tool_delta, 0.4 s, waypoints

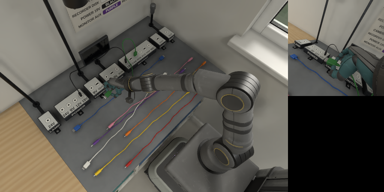R -121 729 370, -43 88 -18, -75 -25 61, 8, tips 15 25 91, 15 52 93, 6 38 53. Base. Camera 1655, 4 90 44, 100 -5 0

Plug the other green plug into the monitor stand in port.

R473523484483474449492t502522486i504478484m500500500 B500500500
